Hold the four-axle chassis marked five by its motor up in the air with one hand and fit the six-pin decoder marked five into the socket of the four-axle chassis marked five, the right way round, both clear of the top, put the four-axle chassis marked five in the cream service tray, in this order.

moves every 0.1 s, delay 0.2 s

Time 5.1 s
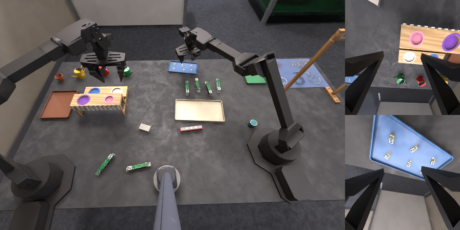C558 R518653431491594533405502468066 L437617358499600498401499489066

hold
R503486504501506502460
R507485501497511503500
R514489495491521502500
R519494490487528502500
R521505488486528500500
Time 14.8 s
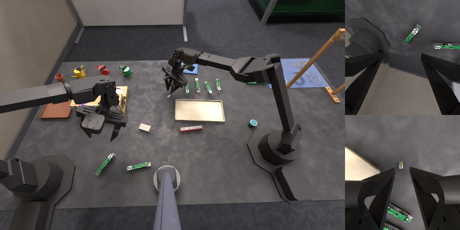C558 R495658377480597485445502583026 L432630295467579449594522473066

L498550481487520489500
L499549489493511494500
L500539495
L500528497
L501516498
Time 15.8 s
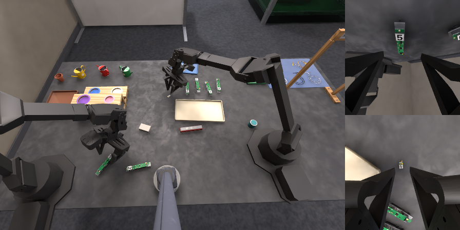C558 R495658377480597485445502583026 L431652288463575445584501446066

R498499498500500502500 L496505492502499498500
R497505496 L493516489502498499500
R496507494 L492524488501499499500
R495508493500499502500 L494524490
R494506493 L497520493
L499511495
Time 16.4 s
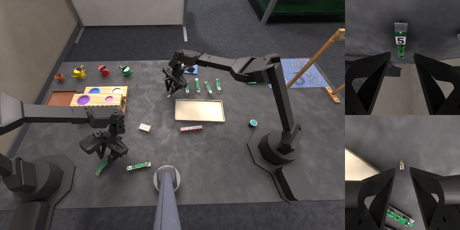C558 R495662376480597484446502584026 L428659285464575445585502447040

R495497497500499502500
hold
R497495499 L501500498
hold
hold
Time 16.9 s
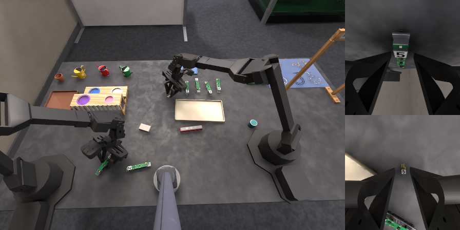C558 R494663375479596483445502583026 L428662284464575445585502448040

hold
R498495501501500501492
R498496502
R498498503
R498498504
R498497505502501501500
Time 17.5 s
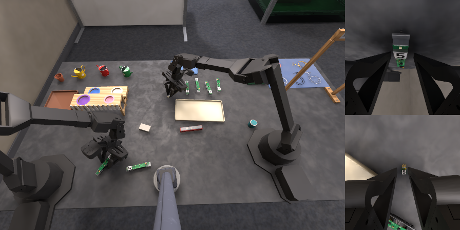C558 R494664375479596483445503583018 L428662284464575445585502448040

R497496505
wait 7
L502497500499499499500
L502496501498498499500
L502495503497497498500
L501495504497496498500
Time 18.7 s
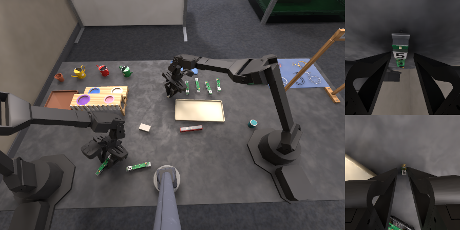C558 R494665375480596483445503583017 L428662284464575444585502448040

hold
L502497503
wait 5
R498494505
R498492505502501501483 L502497502499499499460
hold
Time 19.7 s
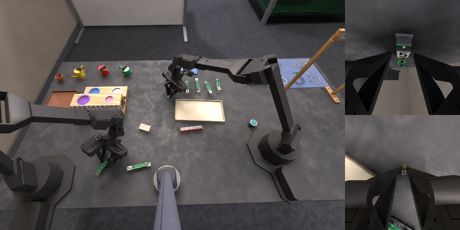C558 R494665375480596483445503583017 L428662284467574441587500450040

hold
hold
hold
hold
hold
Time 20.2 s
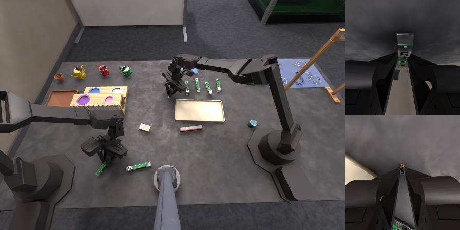C558 R494665375480597484445503584008 L427662284467573441587500451016

hold
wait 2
R496480505502500503500 L505488502501500498500
R494469506503500504500 L508475503502499497500
R493455506 L511455506505496497500
R493442505 L515439510509491497500
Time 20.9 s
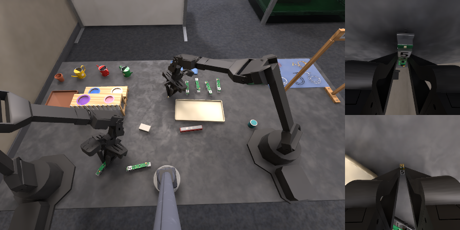C558 R494664375480597484445503584008 L427661284466573440587500451015

R495433498504502504500 L521438516515481498500
R498431490504503503500 L528445522521472499500
R501434481504505503500 L533457527524464498500
R503439473504506503500 L536465529524459497500
R507446466503508503500 L537470530522457495500
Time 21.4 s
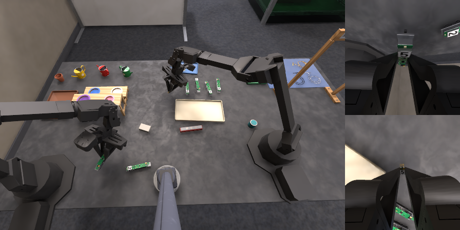C558 R495651374481597484447503585008 L433643288477582447596508472015

R509451463503509502500 L538471530519456493500
R511454461503510502500 L539471530516455491500
R512455459503511502500 L540470530514454489500
R512455459503511503500 L540469530511453487500
R513456460503511503500 L540467530509454485500
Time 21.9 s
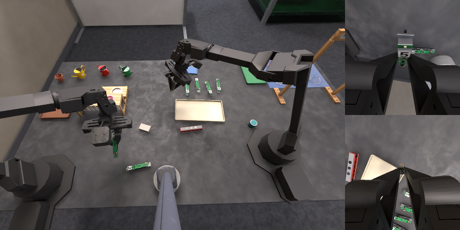C558 R498637361480597488459503591008 L447635298506594465594507533015

R514457460503510503500 L539466530507454483500
R515458460503510503500 L539465529504455481500
R515458460503510503500 L539466527501455479500
R514457461503511503500 L539468525498457478500
R512458460503511502500 L539470524496458477500
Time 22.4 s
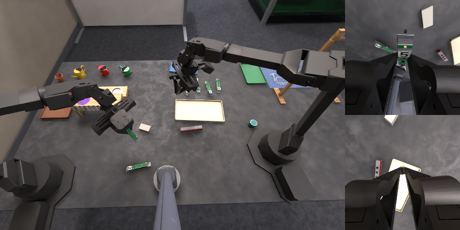C558 R504625345479598493473501596008 L460628308535593486555491583015

R509461460503510502500 L537474523494461477500
R498467461502509502500 L533478521493466479500
R487474465502508503500 L528482519492472481500
R478482475 L522487515494480485500
R473486484 L516490510495487489500
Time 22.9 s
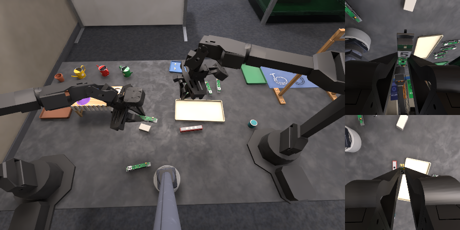C558 R506615330480598498489500599008 L474621318560579506500492600015

R476493493501501502500 L510491505
R481494498 L506493502499496496500
R487493499 L504493501500498497500
hold
hold
